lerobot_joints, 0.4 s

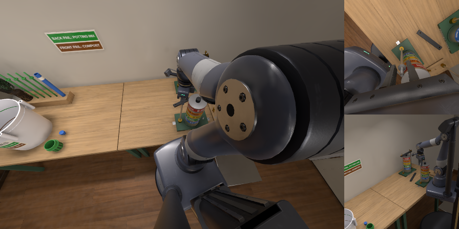R joints 14 -2 116 0 66 -69, 308 -60 1079, 0 0 -100, 83 -56 0, 29. Torso joints 547. Base. Head -23 61. Camera 1 128 1555, 45 -19 -87, -38 -92 0
{"j1.pos": 13.6, "j2.pos": -1.8, "j3.pos": 115.5, "j4.pos": -0.1, "j5.pos": 66.1, "j6.pos": -69.2, "grip.pos": 26, "t1.pos": 547.3, "forward.pos": 0.0, "left.pos": 0.0, "turn_left.pos": 0.0, "pan.pos": -22.6, "tilt.pos": 60.7}

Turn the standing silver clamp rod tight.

{"j1.pos": 13.6, "j2.pos": -1.7, "j3.pos": 115.6, "j4.pos": -0.1, "j5.pos": 66.0, "j6.pos": -73.8, "grip.pos": 8, "t1.pos": 547.3, "forward.pos": 0.0, "left.pos": -0.1, "turn_left.pos": 0.0, "pan.pos": -22.6, "tilt.pos": 60.7}
